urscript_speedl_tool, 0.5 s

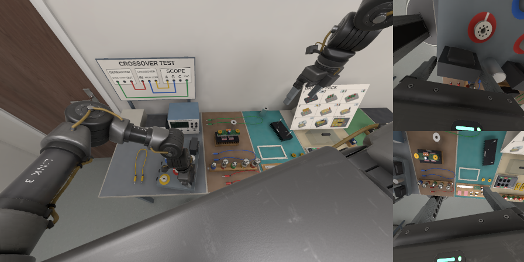R 394 336 390, 0 100 0, 94 0 34, 110. L -32 668 196, 18 98 -1, 11 -1 99, 98. Base. Camera 1621, 0 82 57, 100 0 0

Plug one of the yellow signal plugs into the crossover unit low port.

speedl(in_tool([0.000, 0.000, 0.000, 0.00, 0.00, 0.00]), a=5) # right
rq_move(0) # right
speedl(in_tool([0.011, -0.002, -0.071, -0.02, 0.04, -0.14]), a=5) # left
rq_move(28) # left
set_base([0.001, 0.000, -0.001])
